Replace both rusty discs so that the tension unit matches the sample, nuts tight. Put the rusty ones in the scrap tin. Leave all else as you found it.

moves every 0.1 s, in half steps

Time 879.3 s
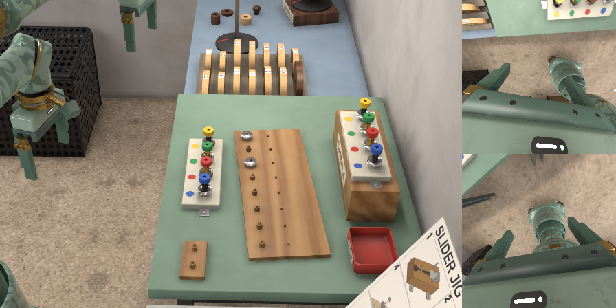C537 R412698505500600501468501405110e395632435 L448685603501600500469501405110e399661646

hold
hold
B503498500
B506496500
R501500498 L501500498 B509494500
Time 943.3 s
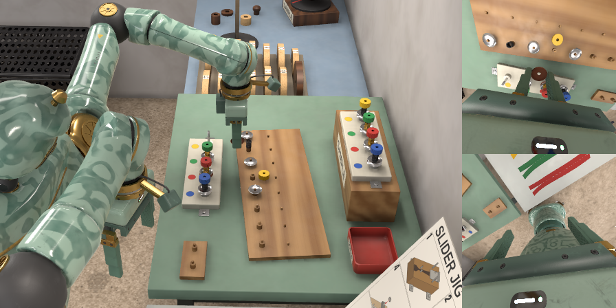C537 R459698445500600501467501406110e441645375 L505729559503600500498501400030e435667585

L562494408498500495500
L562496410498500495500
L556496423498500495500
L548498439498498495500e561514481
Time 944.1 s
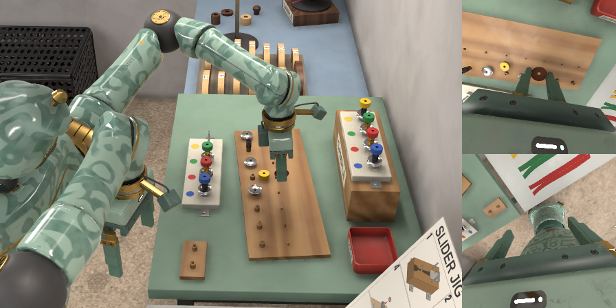C537 R459698445500600501467501406110e441645375 L529729528509600500498501400030e465665573

L579500417497500492500
L582502420497500492500
L585506424499502493500
L589508428499502493500e566506417
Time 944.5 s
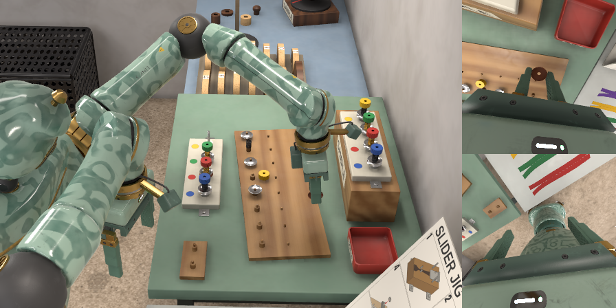C537 R459698445500600501467501406110e441645375 L546730511512599499498500400030e480658554

L590510431499500493500e565528423
L593516439499500493500e565550427
L596522447500500491500e561566432
L591532460500500491500e552570432
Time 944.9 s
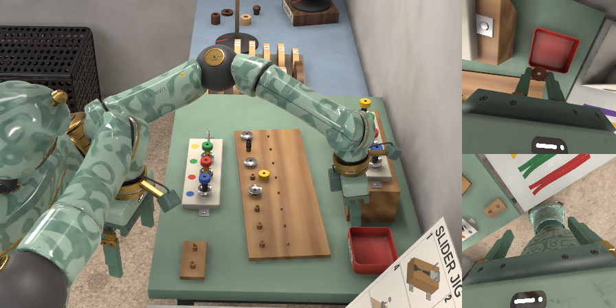C537 R459698445500600501467501406110e441645375 L565734498516599498498499400030e494668538

L586540471499500493500e544566426
L560538483499500493500e527548446
L532530494e513534473
L513516500
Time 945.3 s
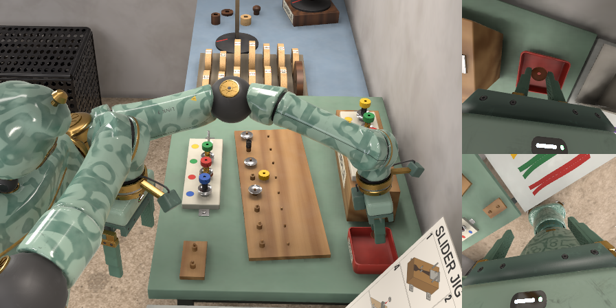C537 R459698445500600501467501406110e441645375 L576742495519598498498498400030e500679527

L504506502
L500500500501500498500
L499498502501500498500
hold
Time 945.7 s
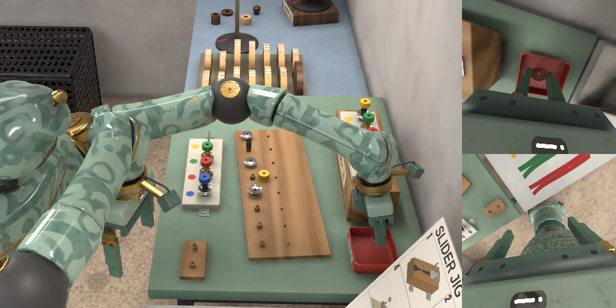C537 R459698445500600501467501406110e441645375 L576742495520598498498498400030e500679527

hold
hold
L500502487e504518496
L504508479e506532492
L504520488e507534495
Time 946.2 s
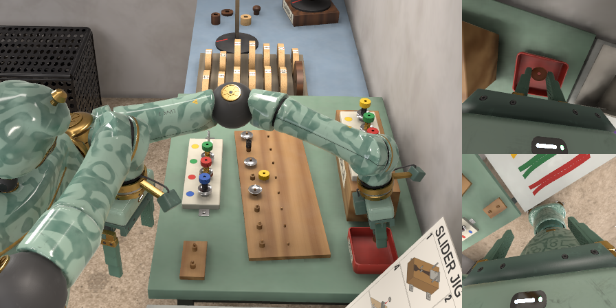C537 R459698445500600501467501406110e441645375 L577743492520598498498498400030e501683526

L502530496
L498532499
L497528501
L497518501
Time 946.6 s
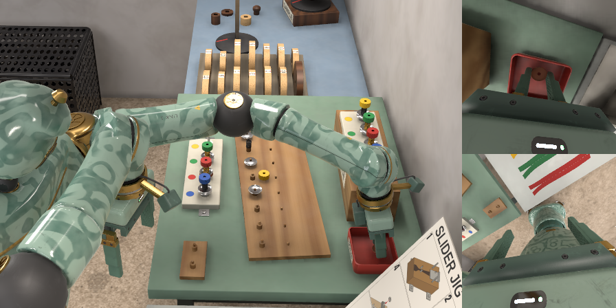C537 R459698445500600501467501406110e441645375 L577749492520598498498498400030e502687526

L500508500
hold
hold
hold
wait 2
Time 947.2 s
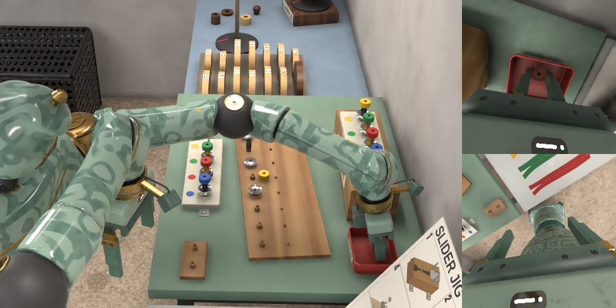C537 R459698445500600501467501406110e441645375 L577751492520598498498498400030e502687526

L497498501500500500510
L497498501500500500508
hold
L500498500
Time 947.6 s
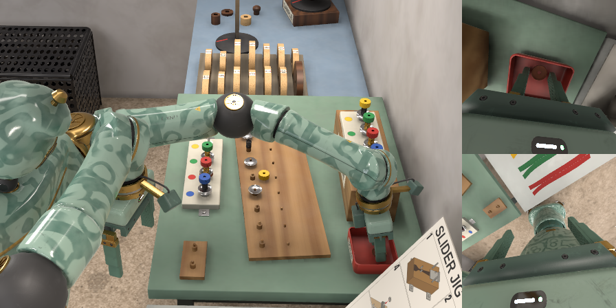C537 R459698445500600501467501406110e441645375 L577751492520598498498498400038e502687526

L500494500
L498486499
L498472499
L497458501
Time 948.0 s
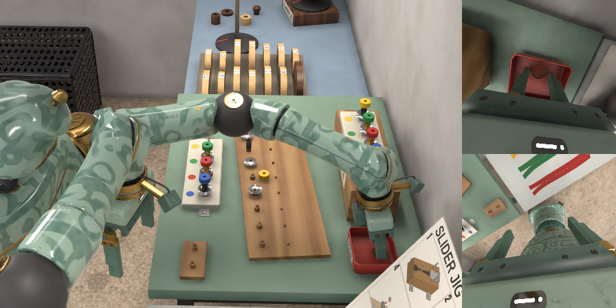C537 R459698445500600501467501406110e441645375 L577748492520598498498498400038e501686526

L487450505500500500504
L463448511
L440452526501500503500
L420460543500500504500e463472593
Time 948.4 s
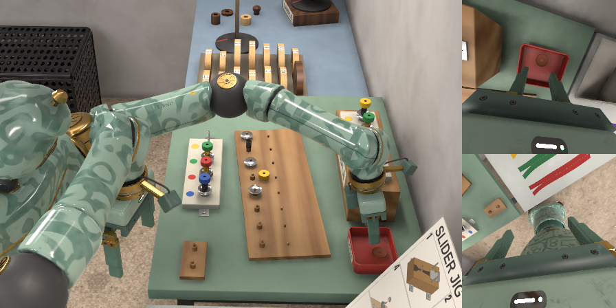C537 R459698445499600501467501406110e441645375 L570738494520598498498499400042e498678535

L412468559499500506500
L415476572501500507500
L418482580501500507500
L421488586501500507500
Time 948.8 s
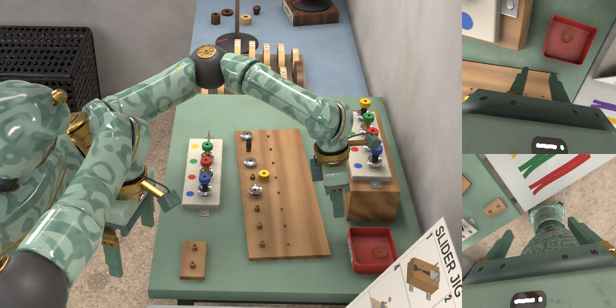C537 R459698445499600501467501406110e441645375 L553732509517599499498499400042e487675556

L426490591501500507500
L431494593500500509500e438530574
L435496595500500509500
L438498599501500507500
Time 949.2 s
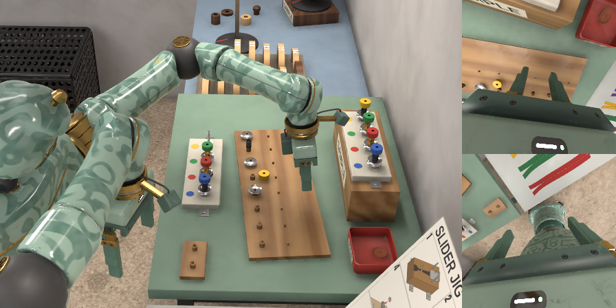C537 R459698445499600501467501406110e441645375 L539731528512599499498499400042e473681572

L439500599501500507500
L443504601501500507500
L446506605501500507500
L447506606501500507500
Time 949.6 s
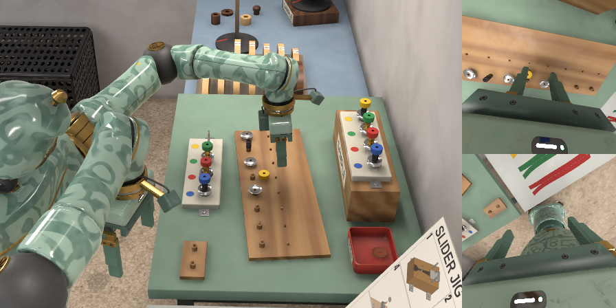C537 R459698445500600501467501406110e441645375 L528731549509600499498499400042e459691583

L452508606502500505500
L454510607502500505500
L456514607503500508500
L456518606503500508500
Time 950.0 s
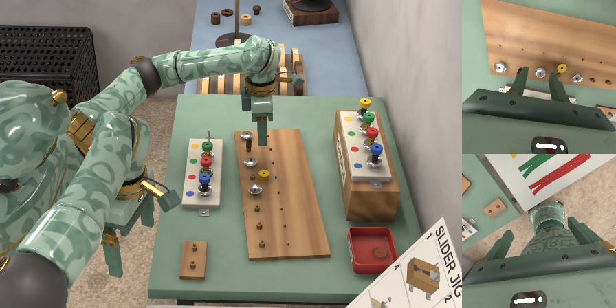C537 R459698445500600501467501406110e441645375 L519733571505600499498499400042e448702587

L459522605
L464526600502500505500
L473528581502500505500
L483528552502500505500e488508501
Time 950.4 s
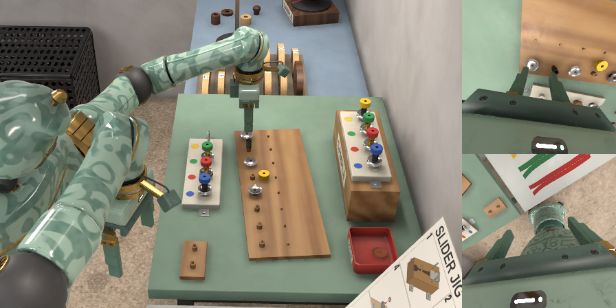C537 R459698446500600501467501406110e441645375 L512738591502600499498500400042e443709587

L489520526
L495508511
hold
L500500500
hold
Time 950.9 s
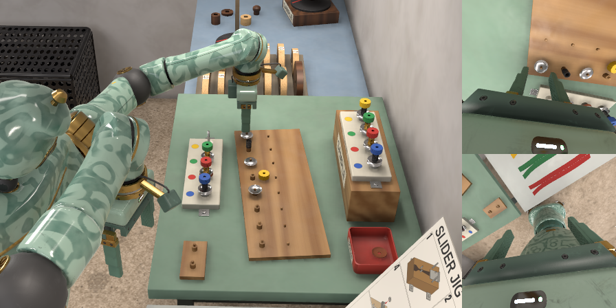C537 R459698445500600501467501406110e441645375 L511741594501600500498500400042e442709587

hold
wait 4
L504512497
L507526495
L505532494
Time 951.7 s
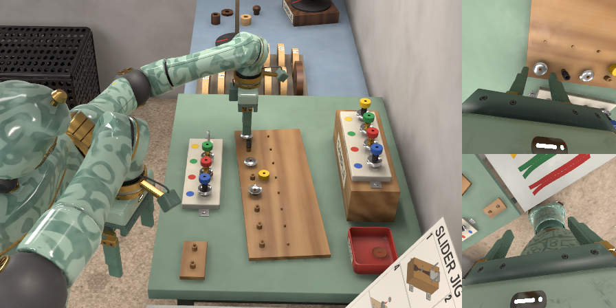C537 R459698445500600501467501406110e441645375 L512744594500600500498500400042e442710587

L501528498
L498518499500500500500
hold
L498502499
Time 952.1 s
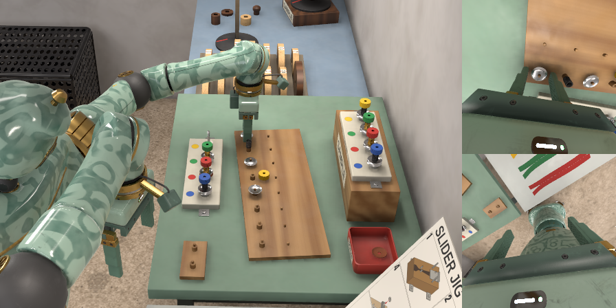C537 R459698445500600501467501406110e441645375 L512748593500600500498500400042e442712587

L498500499500500500473
hold
hold
hold
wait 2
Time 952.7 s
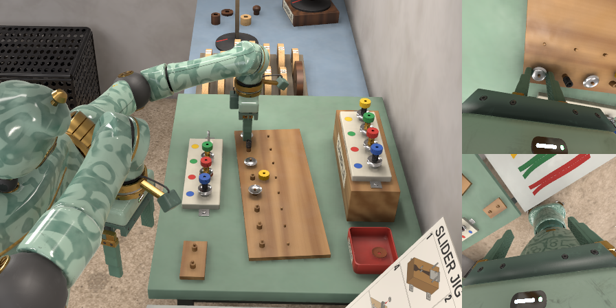C537 R459698445500600501467501406110e441645375 L512748593500600500498500400030e442712587

L500484500
L496466500
L478448491
L455438482
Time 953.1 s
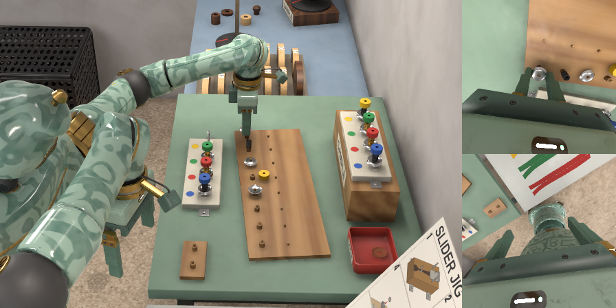C537 R459698445500600501467501406110e441645375 L511742593500600500498500400030e441710588

L430438474e442478514
L416448467e423468515
Re500500500 L409470464e415472509
L413490464499500502500
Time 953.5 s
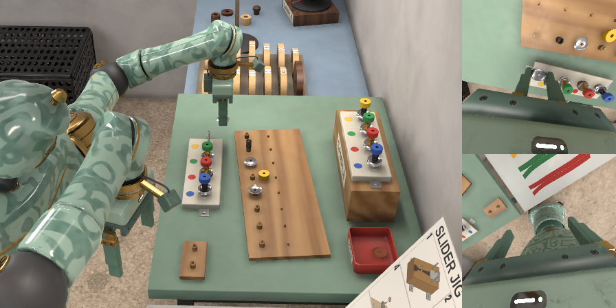C537 R459698445500600501467501406110e441645375 L495732586501600501498501400030e426705590

L441512475
L472524488
L491520496
hold
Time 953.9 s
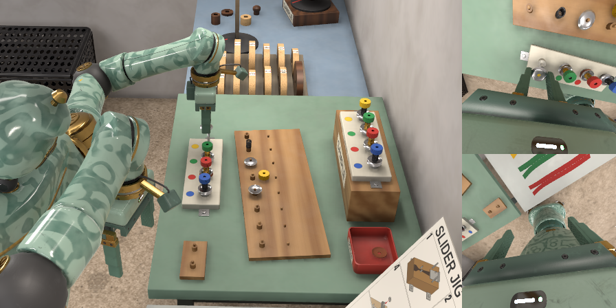C537 R459698445500600501467501406110e441645375 L487736583500600500498500400030e419707589

hold
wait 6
L501500498
L503500495
L505502494
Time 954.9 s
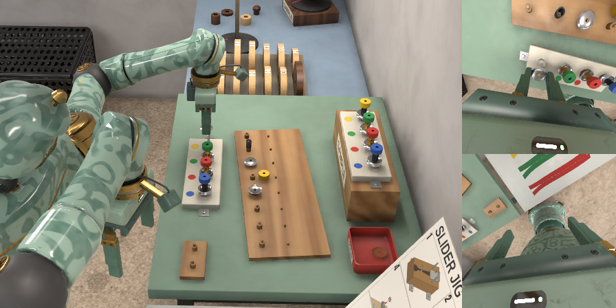C537 R459698445500600501467501406110e441645375 L487736582500600500498500400030e419707589

L507504495
L504506496
L501508498
L500510500
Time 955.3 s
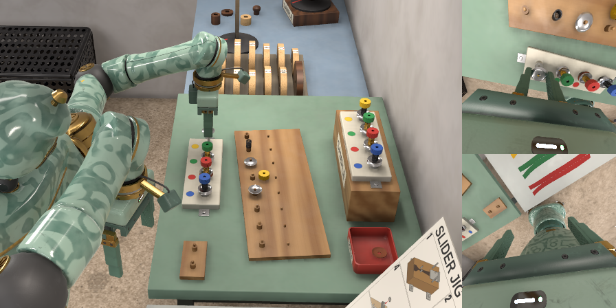C537 R459698445500600501467501406110e441645375 L488738581500600500498500400030e420708589

L500512500
L500512500
L498510499
L498510499
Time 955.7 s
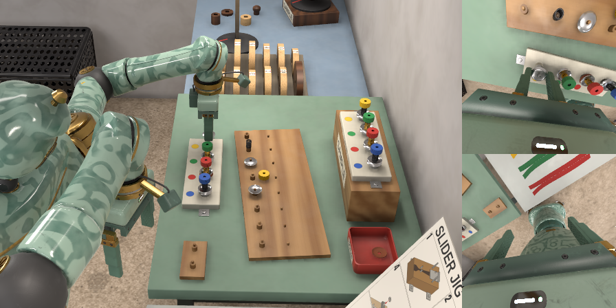C537 R459698445500600501467501406110e441645375 L488740581500600500498500400030e420710589

L498510499
L498508499
L500506500
hold
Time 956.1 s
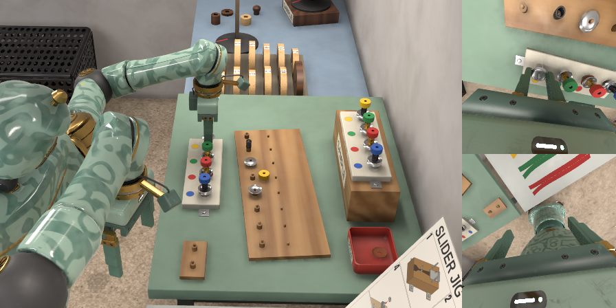C537 R459698445500600501467501406110e441645375 L488742581500600500498500400030e419711589

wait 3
L497502501
L496502500
hold
L496502500
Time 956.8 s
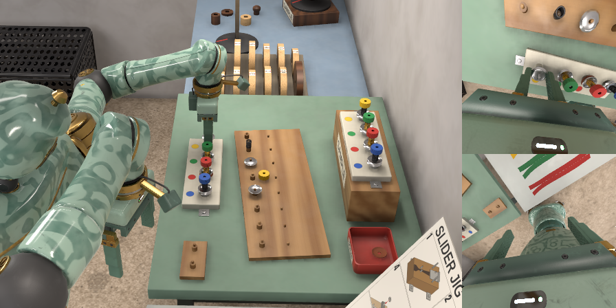C537 R459698445500600501467501406110e441645375 L488742581501600500497500400030e419711589

hold
L498500499500500500500
L497500501
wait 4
L497502501
hold
L500502500
L502500501
L501500503
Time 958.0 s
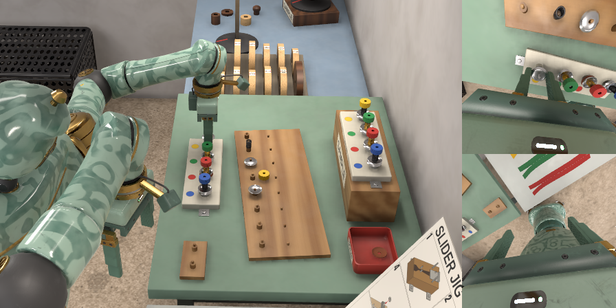C537 R459698445500600501467501406110e441645375 L488742581501600500498500400030e419711589

L498500504
hold
L496500503
L495500502
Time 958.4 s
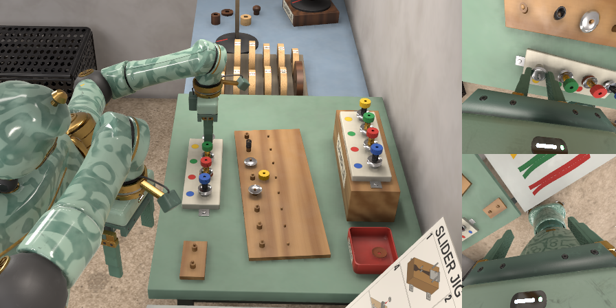C537 R459698445500600501467501406110e441645375 L488742581501600500497500400030e419711589

hold
L496500500
hold
L496500498
L497498496
L499498497
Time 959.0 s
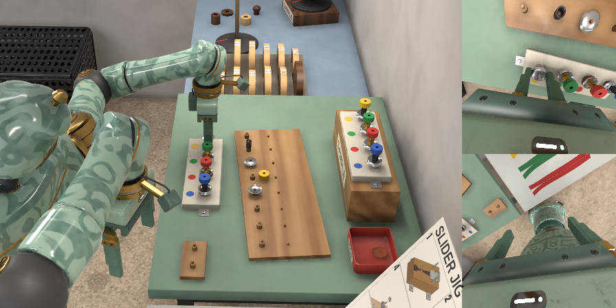C537 R459698446500600501467501406110e441645375 L488742581501600500498500400030e419711589

hold
L500498500
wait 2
L500500500
hold
L500500500
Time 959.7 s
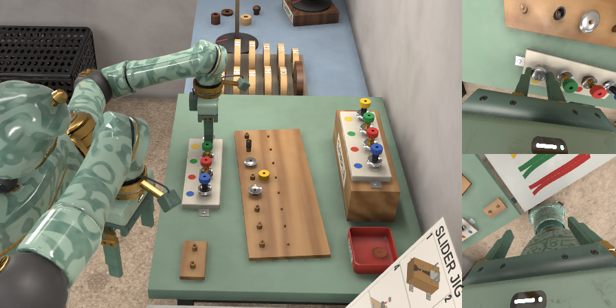C537 R459698445500600501467501406110e441645375 L488742581501600500498500400030e419711589

L500504500
L498508499
L498512499
L500512500
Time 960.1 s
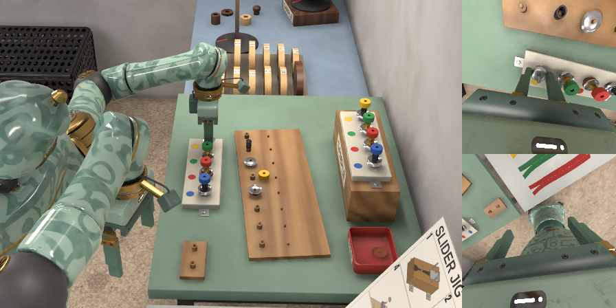C537 R459698445500600501467501406110e441645375 L488744581501600500498500400030e419712588

L500512500
L498510499
L498510499
L500508500
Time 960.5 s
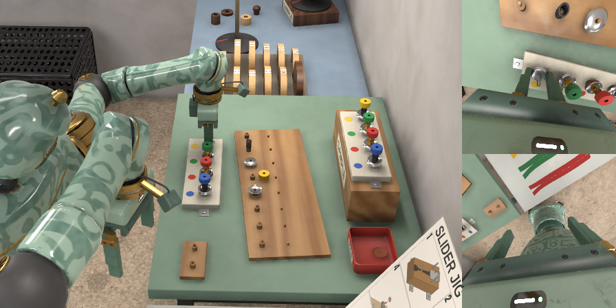C537 R459698445500600501467501406110e441645375 L488747581501600500498500400030e418714588

hold
hold
L500500500500500500512
hold
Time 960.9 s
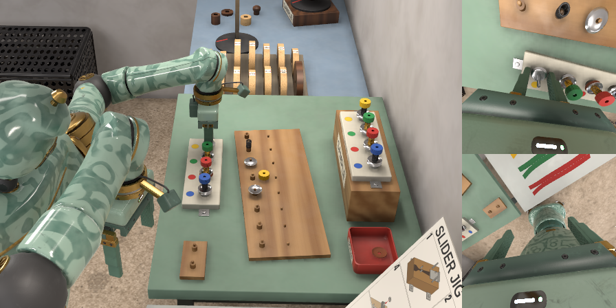C537 R459698445500600501467501406110e441645375 L488747581500600500498500400042e419714588

hold
L497498501
hold
L500490500
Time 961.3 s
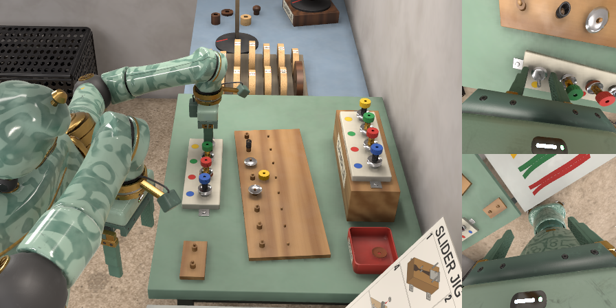C537 R459698445500600501467501406110e441645375 L488747581500600500498500400042e418714588

L500476500
L500458500
L500442500
L509442487
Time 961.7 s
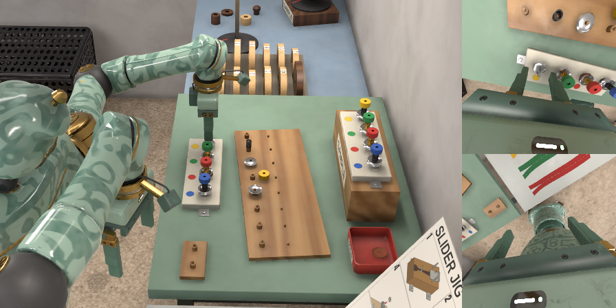C537 R459698445500600501467501406110e441645375 L488737581501600500498500400042e419708589

L521454466
L537470443e549472504
L550482422e569478501
L558490410
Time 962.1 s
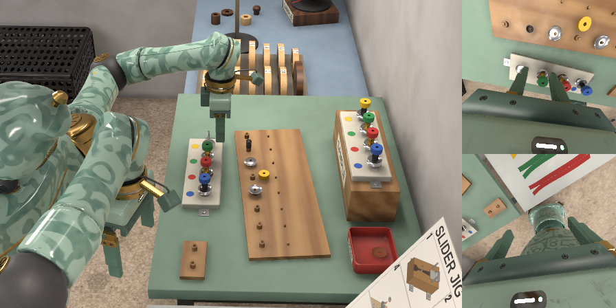C537 R459698445500600501467501406110e441645375 L497732568500600500498500400042e429702590

L560498407
L557506408
L557512408
L553520415
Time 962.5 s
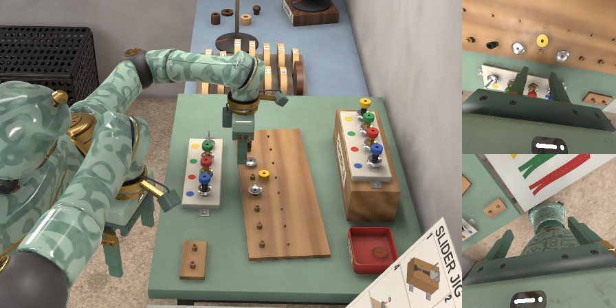C537 R459698445500600501467501406110e441645375 L508734549500600501498500400042e447697588

L550530422
L537534444
L520532470
L507520490
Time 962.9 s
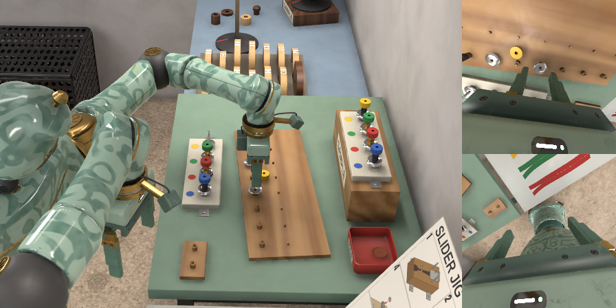C537 R459698445500600501467501406110e441645375 L515740538499600500498500400042e458694583

L501508498
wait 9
L500498500
hold
hold
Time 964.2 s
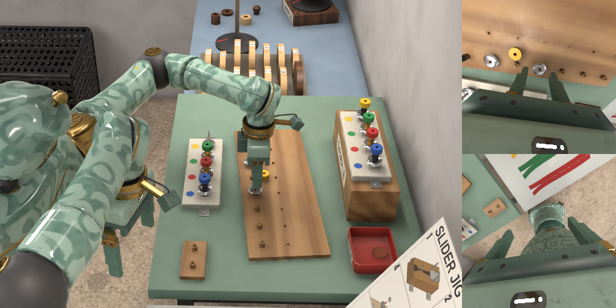C537 R459698445500600501467501406110e441645375 L515741538500600500497500400042e458694583

L497512496
L496524496
L496530498
L498526499
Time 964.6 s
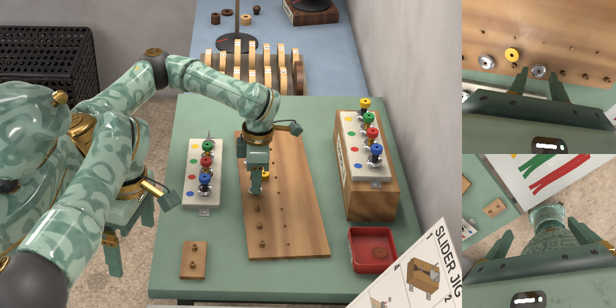C537 R459698445500600501467501406110e441645375 L515745538500600500497500400042e457695584

L498518499
L500508500
L500502500
hold
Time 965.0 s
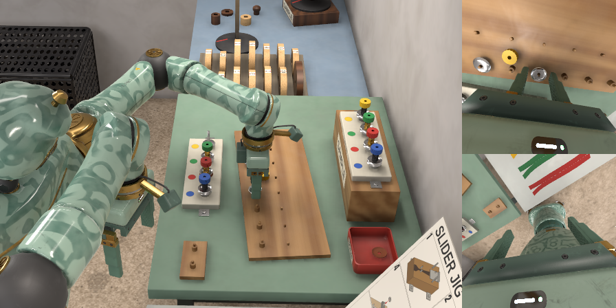C537 R459698445500600501467501406110e441645375 L515748538500600500497500400042e457695584

hold
L498498499500498500473
hold
L498500499500500500500
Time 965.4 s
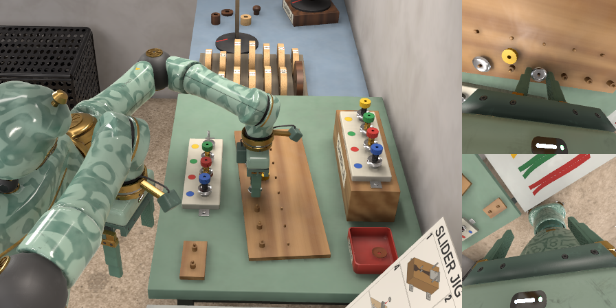C537 R459698445500600501467501406110e441645375 L515748538500600500498500400030e457695584

L500500500
hold
hold
L498488499
L496474503
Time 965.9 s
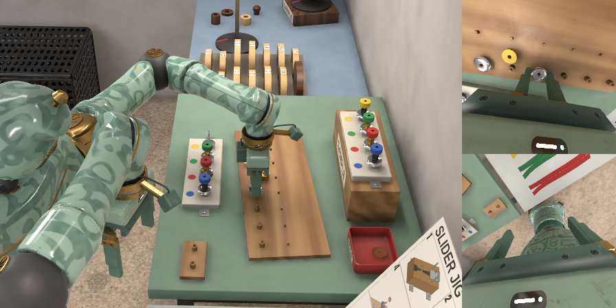C537 R459698445500600501467501406110e441645375 L515746537500600500498500400030e457695584

L487462518
L474456539
L460456563e445524520
Re500502500 L449460580e434534521
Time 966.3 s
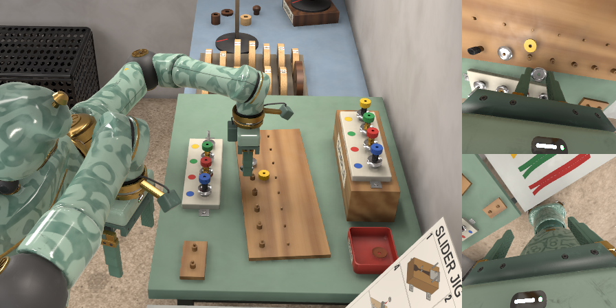C537 R459699445500600501467501406110e441645375 L509737547501600500498500400030e450697586

L443468588
L442470590
L440478593
L442486594
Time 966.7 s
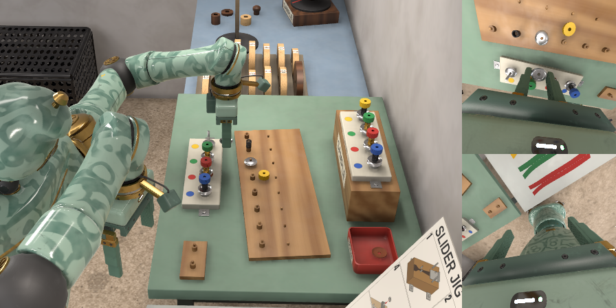C537 R459698445500600501467501406110e441645375 L497732566501600500498500400030e435703590

L444498590
L447508581e433508500
L463518556
L481522529
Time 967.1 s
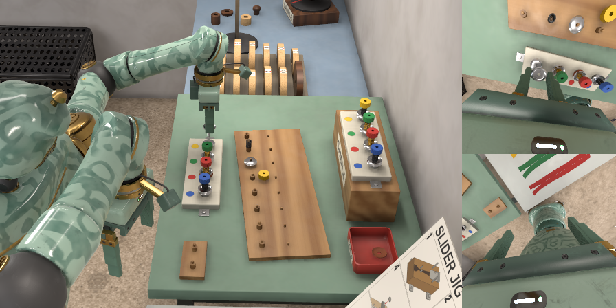C537 R459698446500600501467501406110e441645375 L489734580500600500498500400030e422706590

L493516510
hold
hold
L500498500
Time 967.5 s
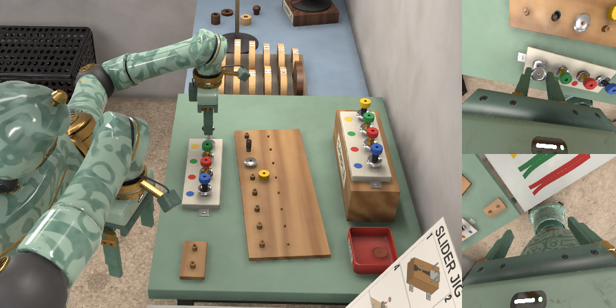C537 R459698445500600501467501406110e441645375 L488736581500600500498500400030e421708589

hold
hold
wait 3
L500500500
L500504500
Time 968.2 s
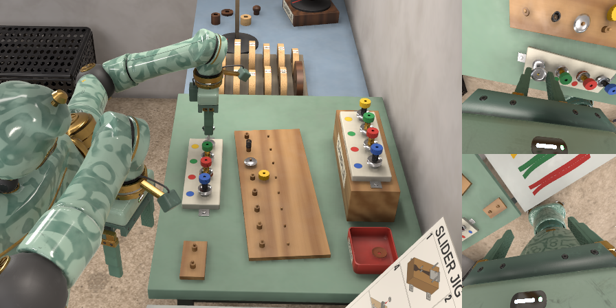C537 R459698445500600501467501406110e441645375 L488736581500600500498500400030e421708589

L498506499e497500501
L498508499e494498499
L498510499e493500501
L500512500e496504500
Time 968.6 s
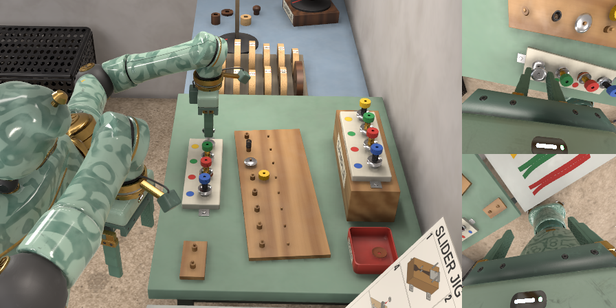C537 R459698445500600501467501406110e441645375 L488737581500600500498500400030e420708589

L500512500
L498512499
L498510499
L498508499
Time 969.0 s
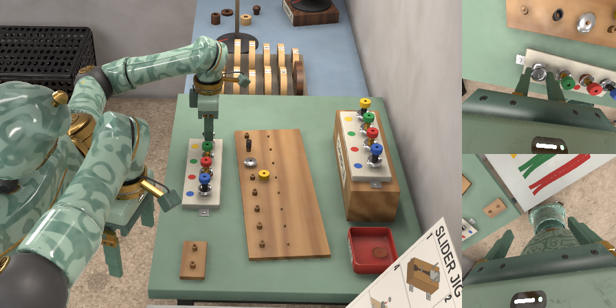C537 R459698445500600501467501406110e441645375 L488740581500600500498500400030e419709589

L500506500
L500504500
hold
L500500500
